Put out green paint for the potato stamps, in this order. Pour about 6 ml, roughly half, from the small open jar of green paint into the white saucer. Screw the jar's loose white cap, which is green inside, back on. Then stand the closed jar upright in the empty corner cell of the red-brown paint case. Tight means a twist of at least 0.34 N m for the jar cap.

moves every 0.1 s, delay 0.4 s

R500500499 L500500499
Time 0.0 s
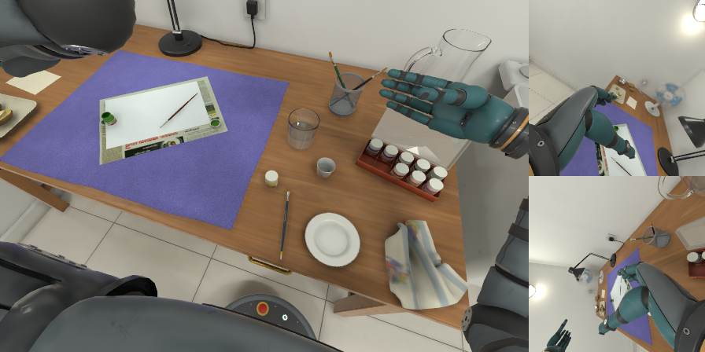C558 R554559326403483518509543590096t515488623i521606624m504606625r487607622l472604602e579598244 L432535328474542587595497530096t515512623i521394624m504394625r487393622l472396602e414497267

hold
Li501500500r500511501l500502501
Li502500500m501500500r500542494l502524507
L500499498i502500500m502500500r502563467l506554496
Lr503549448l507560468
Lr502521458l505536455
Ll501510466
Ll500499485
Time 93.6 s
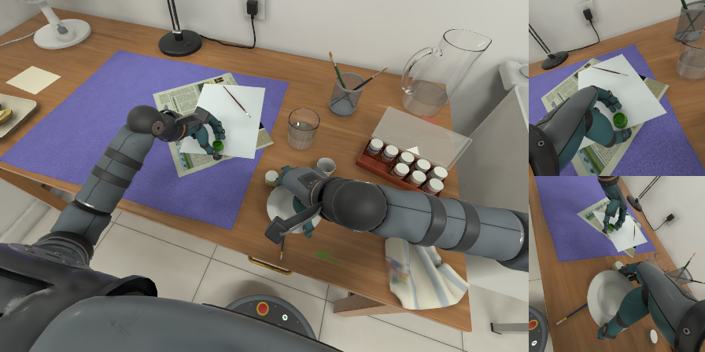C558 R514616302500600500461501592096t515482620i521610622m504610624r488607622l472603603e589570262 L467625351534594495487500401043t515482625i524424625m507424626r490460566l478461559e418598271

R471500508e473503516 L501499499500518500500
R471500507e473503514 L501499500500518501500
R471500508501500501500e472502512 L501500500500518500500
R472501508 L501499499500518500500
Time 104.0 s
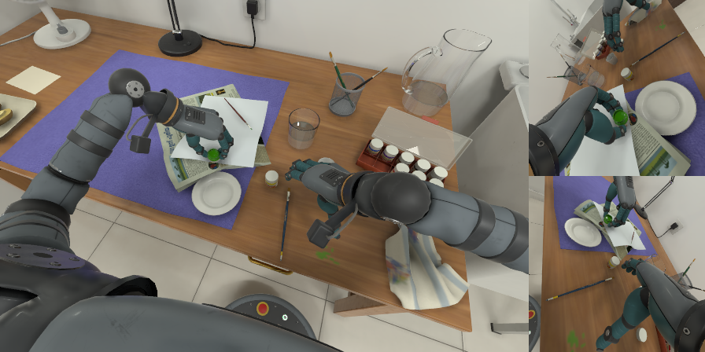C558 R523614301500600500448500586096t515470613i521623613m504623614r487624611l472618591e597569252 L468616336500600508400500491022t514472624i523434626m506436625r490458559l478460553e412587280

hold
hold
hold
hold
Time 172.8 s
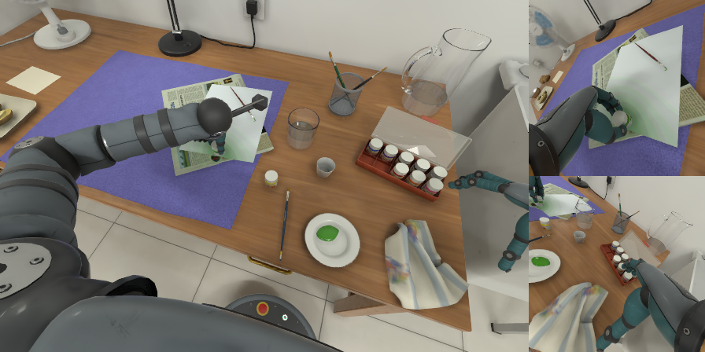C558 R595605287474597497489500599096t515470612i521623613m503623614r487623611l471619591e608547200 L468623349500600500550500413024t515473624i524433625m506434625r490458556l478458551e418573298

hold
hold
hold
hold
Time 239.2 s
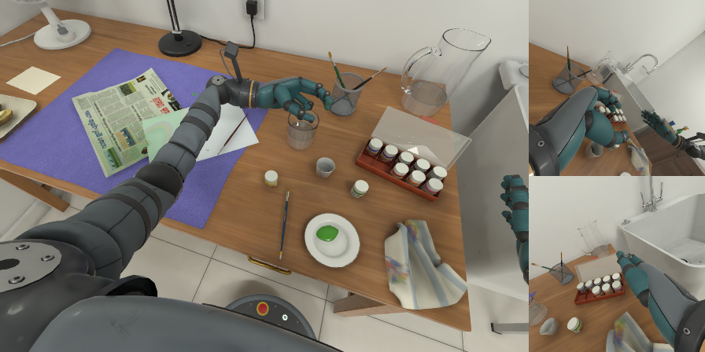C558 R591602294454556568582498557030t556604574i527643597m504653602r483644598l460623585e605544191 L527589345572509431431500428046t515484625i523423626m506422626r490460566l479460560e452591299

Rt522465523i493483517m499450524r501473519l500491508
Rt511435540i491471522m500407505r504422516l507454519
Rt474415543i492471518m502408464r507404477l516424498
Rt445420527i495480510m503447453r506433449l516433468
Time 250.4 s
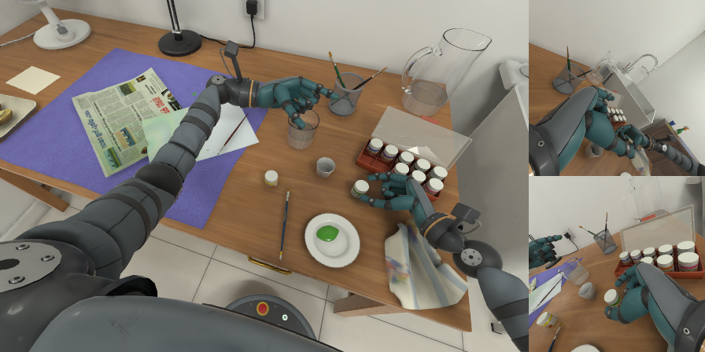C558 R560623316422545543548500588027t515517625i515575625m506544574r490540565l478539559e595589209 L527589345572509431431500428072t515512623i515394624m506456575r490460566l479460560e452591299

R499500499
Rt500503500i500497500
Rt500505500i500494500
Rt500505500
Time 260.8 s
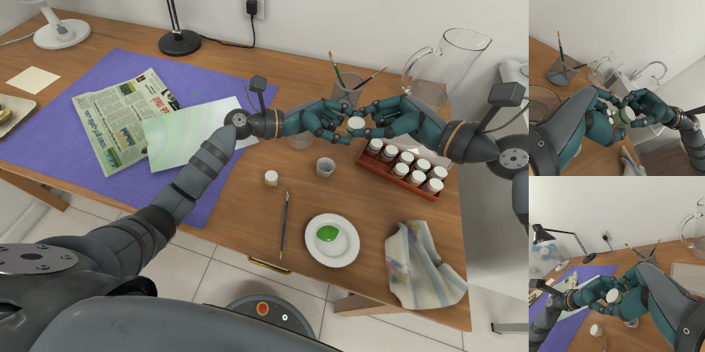C558 R544584330413546517519500598015t513524625i515565626m506545563r490543556l478541551e599581235 L541590331584509447447499415024t513479624i524425626m507457566r490459559l478459553e448603284

Lr500500502l500500501
Lr500500502
hold
Lr500501501
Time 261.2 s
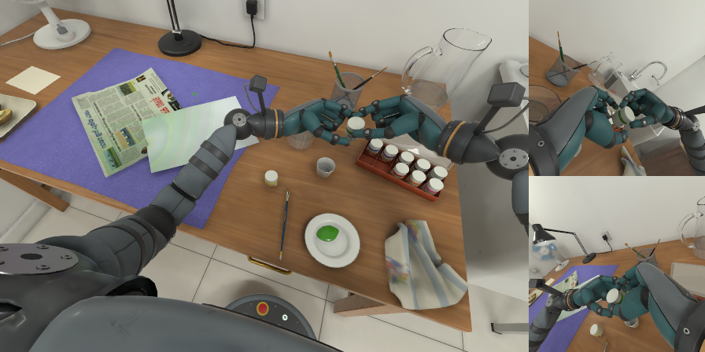C558 R544584330413546517519500598015t512525625i515565626m506545563r490543556l478541551e599581235 L541590331584509447447499415028t514482624i516423625m507457573r490459563l479461558e448603284

hold
hold
R499500499500502501500t501518496 L499500499500498499500
R499500498499504502500 L499500498500496499500t501495500i500505500
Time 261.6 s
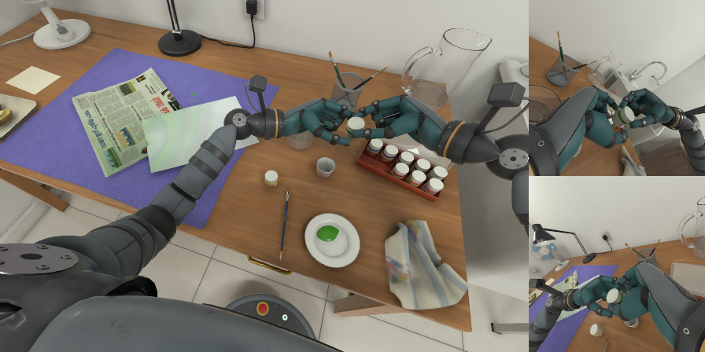C558 R544584330413546517519500598015t512525625i515565626m506545563r490543556l478541551e599581235 L541590331584509447447499415028t514483624i516424625m507456574r490459565l479461559e448603284

R499500498499506504500 L499500497500493499500t501499500i500501500
R499500498499508505500 L499500497500490499500
R500500498499509505500 L499500497499489499500t500502500
R500501498499510505500 L499500497499488498500
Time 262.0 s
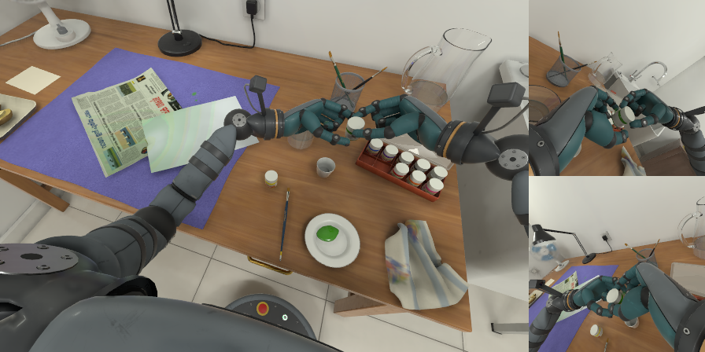C558 R544584330412545518520500598015t512525625i515565626m506545563r490543556l478541551e599581235 L541590331585508448448500415028t514483624i516424625m507456574r490460566l479461559e448604284

R499500498499509505500 L499500497500488499500
R499500498499508505500 L499499496500489499500
R499500498499506504500 L499499496500490499500
R499499499499504502500 L499500497500490500500
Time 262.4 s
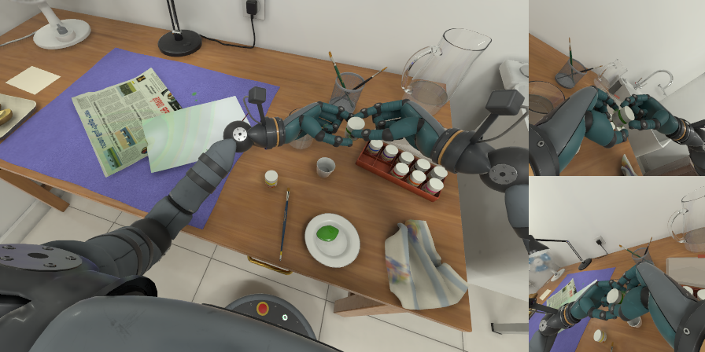C558 R545584330412539527531504595015t510525625i515565626m506545563r490543556l478541551e599582231 L542590331591507460460500408026t515481624i515425625m507456574r490460566l479461559e446606278

R499499499 L499499498500493500500
L499499499500496500500
L499500500500498500500
hold
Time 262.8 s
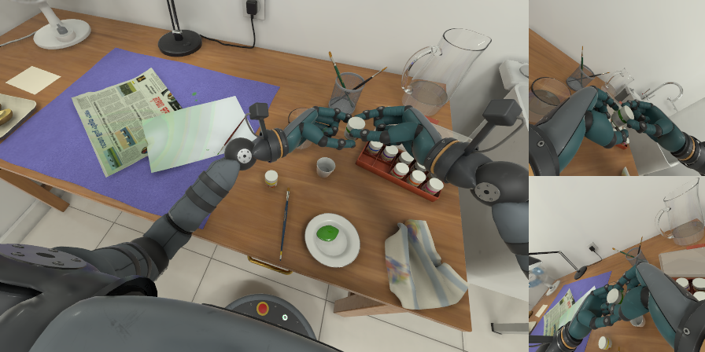C558 R545584330413534537542508590015t510525625i515565626m506545563r490543556l478541551e598584228 L542590330597505477477500403026t515482624i515425625m507456574r490460566l479461559e446610271

hold
hold
hold
hold
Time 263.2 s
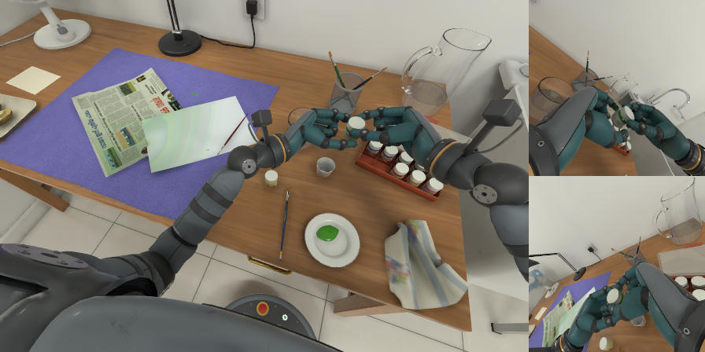C558 R545584330414533538543508590015t510525625i515565626m506545563r490543556l478541551e598585228 L542590330599506484484500401026t515482624i515425625m507456574r490460566l479461559e449612266

hold
L500499499
L501499498t500497500i500502500
Lt500495500i500505500
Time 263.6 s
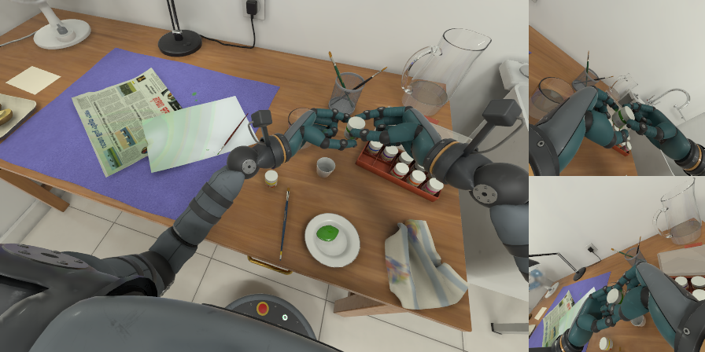C558 R545584330414533538543508590015t510525625i515565626m506545563r490543556l478541551e598585228 L541590330599506484484500401026t515482624i515425625m507456574r490460566l479461559e449612266

L500500499
Lt500496500i500505500
Lt500497500i500505500
Lt500497500
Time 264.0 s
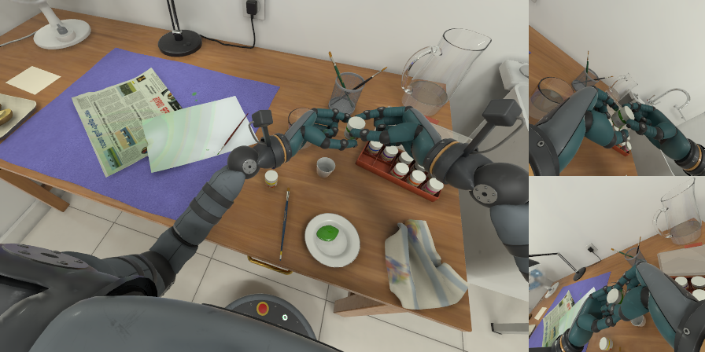C558 R545584330414533538543508590015t510525625i515565626m506545563r490543556l478541551e598585228 L542590330599506484484500401026t515481624i515425625m507456574r490460566l479461559e449612266

Lt500497500i499500500
Lt500496500
hold
Lt500498500i501505499
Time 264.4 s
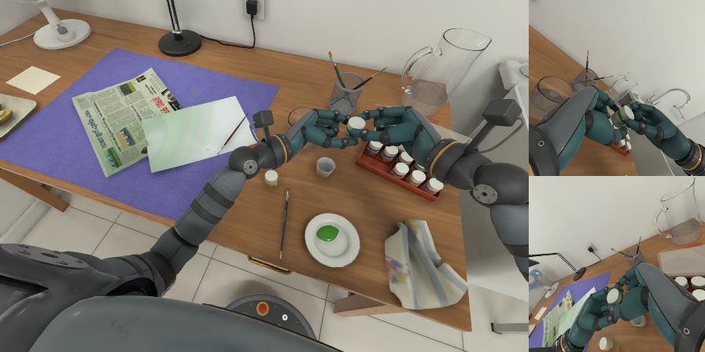C558 R545584330414533538543508590015t510525625i515565626m506545563r490543556l478541551e598585228 L542591330599506484484500401017t515476624i516431626m507456574r490460566l479461559e449612266

Lt501492498i502512497m500500498r500499498l500500499
Lt501486496i502518495m500500497r500500497l501500497
Lt501484495i502518495m500500497r500500497
Lm500500497r500500497l501499497
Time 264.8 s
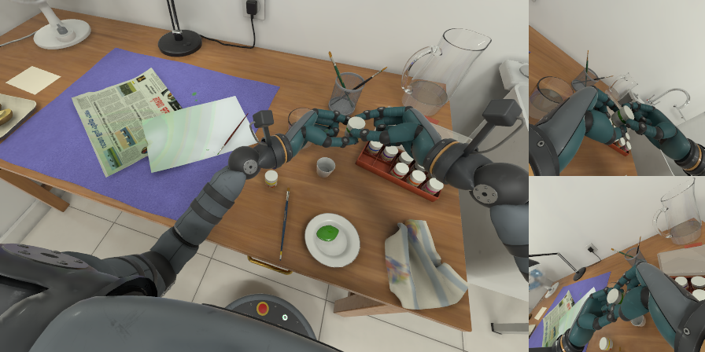C558 R545584330414533538543508590015t510525625i515565626m506545563r490543556l478541551e598585228 L542590330599506484484500401015t515473624i515430626m507456574r490460566l479461559e449612266

Lm500500497r500500497
Lm500500497r500500497l500500498
Rt502517496 Lm500500497r500500497l500500498
hold
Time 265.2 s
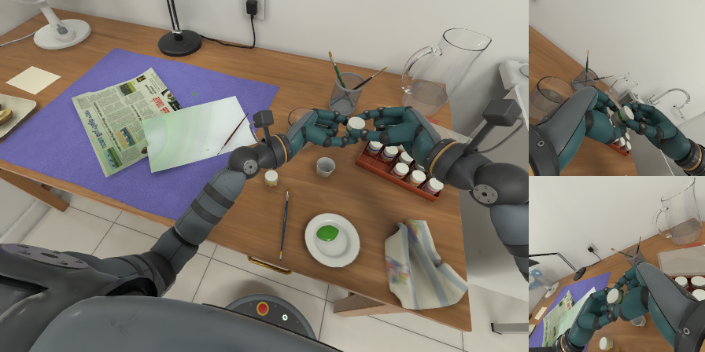C558 R545584330414533538543509590015t510525625i515565626m506545563r490543556l478541551e598585228 L542590330599506484484500401013t515472624i515433625m507456571r490460563l479461557e449612266

Lm500500497r500499498l500499498
R499500499500501500500t502519495i503481494 L499500499500499500500
R498500498500504500500t502520494i503480493 L499500498500496500500e504502493
R498500498500507500500 L499499497500493500500m500499498r500499499l500499499e508504487
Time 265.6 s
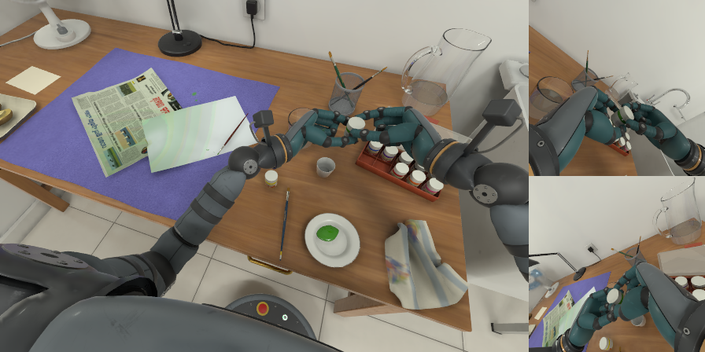C558 R545584330414533538543509590015t510525625i515565626m506545563r490543556l478541551e598585228 L542590330599506484484500401012t515472624i515433625m507456567r490460559l479460554e449612266

R498500497500509500500 L499499497500491500500
R498500498501509499500 L499499498500490499500e515504481
R498500498501509499500 L499499498500491499500r499499499
R498499498500509500500e491510500 L499499498500492500500
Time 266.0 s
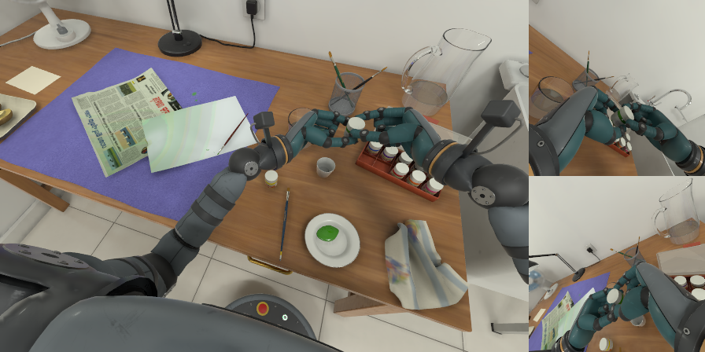C558 R545584330415533540546509589015t510525624i515565626m506545563r490543556l478541551e597586228 L542591330599506487487500401012t515472624i515433625m507456564r490459558l478459552e450612265

L498499499500495500500
L498500499500498500500
R500500500t505520495
hold
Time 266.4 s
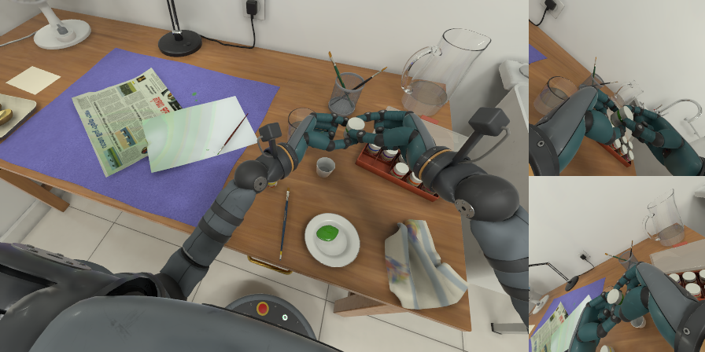C558 R544584330421533552557508582015t509525624i515565625m506545563r490543556l478541551e593591227 L542591330600505500500500400012t514472624i515433625m507455563r490458557l478458551e456614256

Lt504486497r500499499
hold
hold
hold
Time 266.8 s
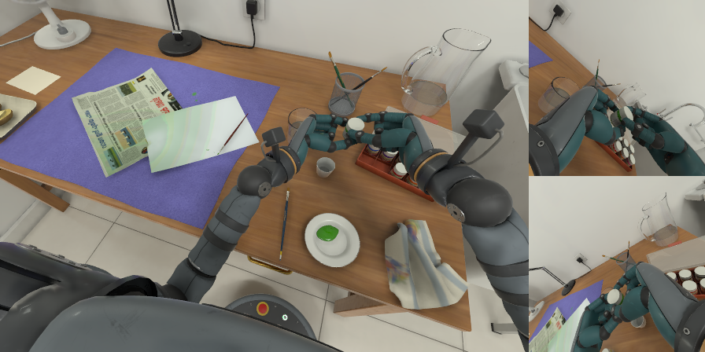C558 R544584330423533555560509579015t508525624i515565625m506545563r490543556l478541551e592592227 L542591330600505505505500400012t514471623i515433625m507455563r490458556l478458551e459614253

Rt505524494i504477492 Lt502482494i503521493
Rt505530490i505471488 Lt503476491i504527490e496500504
Rt505531490 Lt503475491i505528489e488499511
Lt504475491i505529489e481498516
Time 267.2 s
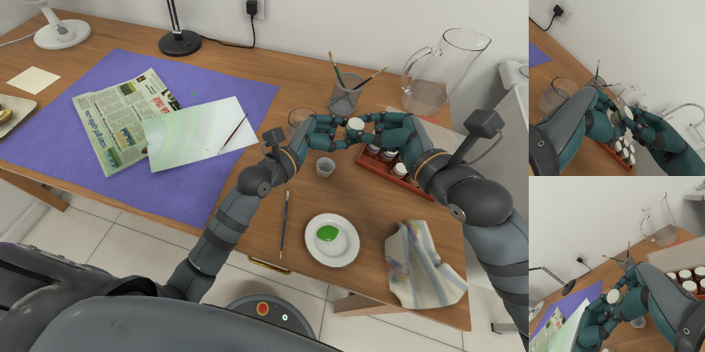C558 R545584330423533555560508579015t509525624i515565625m506545563r490543556l478541551e592592227 L542591330600505505505500400012t515471624i515433625m507455563r490457556l478458551e459614253

Rt506532490 Le479497519
Le480496519
Rt509532489 Lt503477491e482494519
Li492526489e483493519
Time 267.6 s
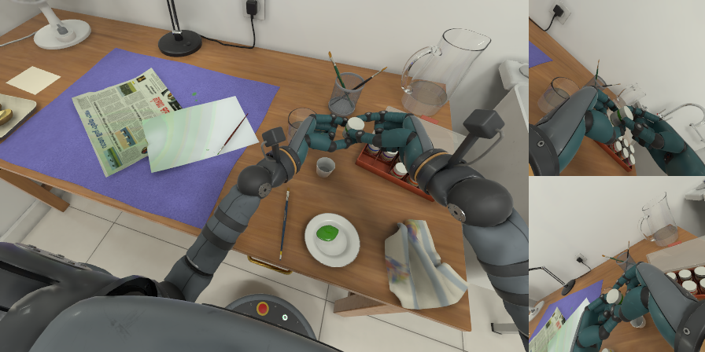C558 R544585330423533555560509579015t510525624i517564626m506545563r490543556l478541551e592592227 L542590330600505505505500400011t515470624i515433625m507455563r490457556l478458551e456614255

Rt512533490i502474489 Le484493519
Le485492519
Li501529489e486490519
Le487489519
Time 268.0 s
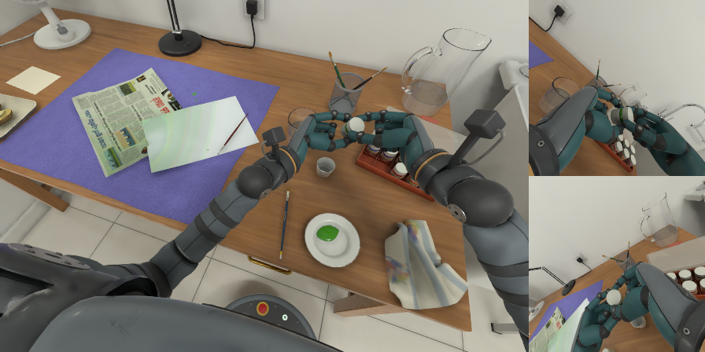C558 R545584329423533555560508579014t506524624i518562625m506545563r490543556l478541551e592592227 L542591330600506505505500400007t512467622i528435626m507455563r490457556l478458551e448612263

R499499499501502500500 L499501499500498500500e493493512
R499499498500506500500 L499501499500494500500t506474491i506529488
R499498498500508500500 L498501498500493500500
R499498498501506500500t506532489i505471487 L498501498500494500500
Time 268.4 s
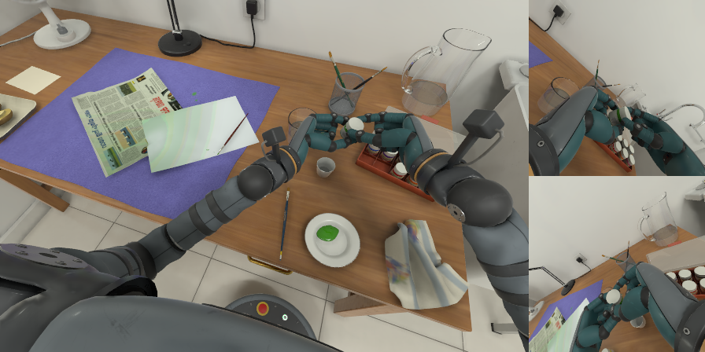C558 R545585330423534555560509579015t510524625i515564626m506545563r490543556l478541551e592592227 L542590330600505505505500400009t512468623i516434625m507455563r490457556l478458551e441609271

R499499499501504499500 L499501499500495501500
R501499500500504499500t504535488i505470487 L499501498499497501500
R502499500500504500500 L497501498499497500500
R502498499501504499500 L497501498500496500500
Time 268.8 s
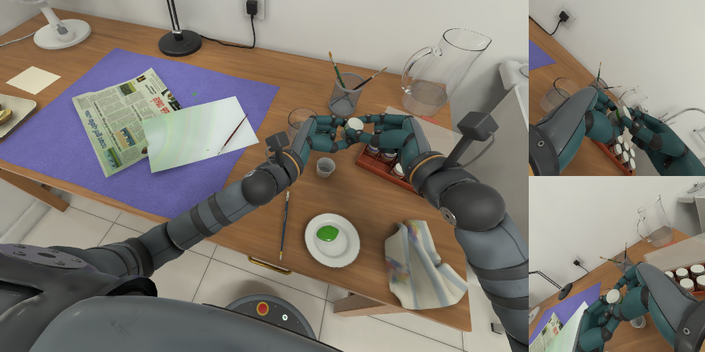C558 R544585329427533560566509575015t511525625i515565626m506545563r490543556l478541551e589595227 L542590330599505511511500401009t513469623i515434626m507455563r490457556l478458551e441609270

R501498499501505499500 L497500498500495500500
R501499499501507499500 L497500498500493500500e510505488
R502499499500508499500 L497500498500493500500
hold
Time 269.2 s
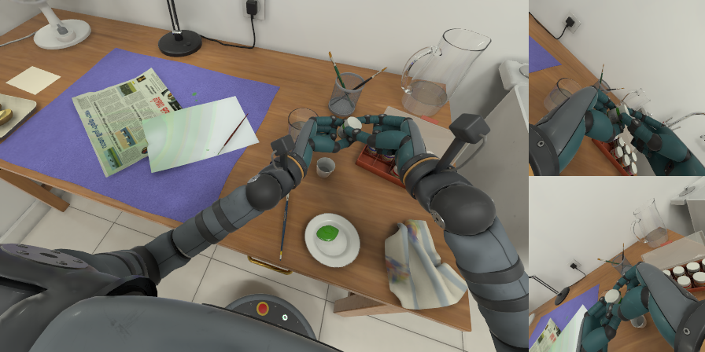C558 R544585329430533563569509572016t515524625i515564626m506545563r490543556l478541551e586598227 L542590330599505516516500401003t515465623i515438624m507455563r490457556l478458551e444611267

R503499500501502499500
Rt498536488
hold
L496501499500499500500
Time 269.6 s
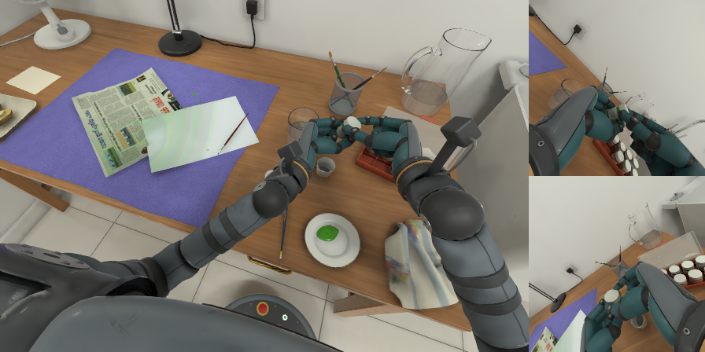C558 R544584329435533569575509566016t518523625i515563626m506545563r490543556l478541551e582601228 L543590330597506524524500403000t515463622i516440624m507455563r490457556l478458551e449612263

hold
Rt497536487i505472488
hold
hold
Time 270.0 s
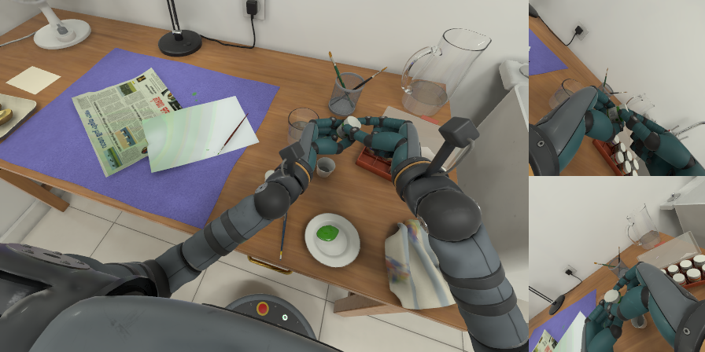C558 R544584329436533569575509565016t519523626i515563626m506545563r490543556l478541551e582601228 L543590330597506525525500403000t515463622i516441623m507455563r490457556l478458551e449613262

hold
hold
hold
hold
